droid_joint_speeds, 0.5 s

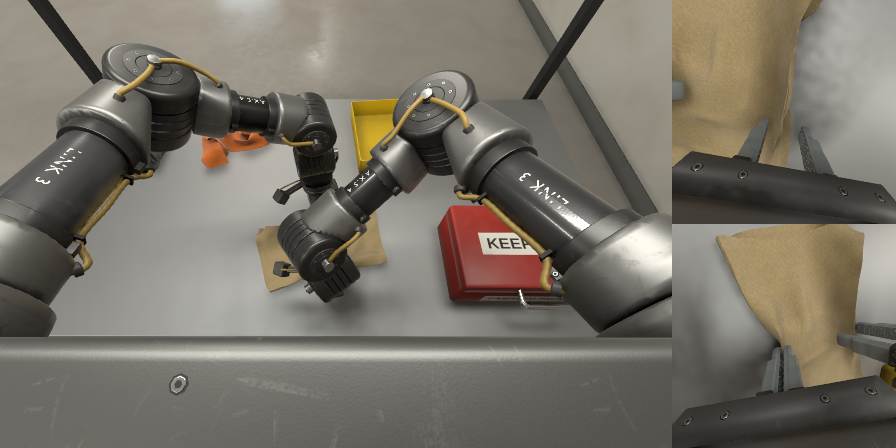R joints 78 -15 -125 108 -73 -43 115, 367 28 20, 40 9 -91, 89 21 41, 3. L joints 81 0 -117 74 -61 2 -88, 505 40 14, -6 -1 -100, 96 27 -6, 43. Torso joints 797. Base. Head 0 61. Camera 115 0 675, 48 0 -87, 0 -100 0

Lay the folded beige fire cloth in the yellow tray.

[0.00, 0.00, 0.00, 0.00, 0.00, 0.00, 0.00, 1.00, 0.00, 0.00, 0.01, 0.04, -0.01, -0.02, 0.03, 0.76, 0.000, 0.000, 0.000, 0.000, 0.00, 0.00]
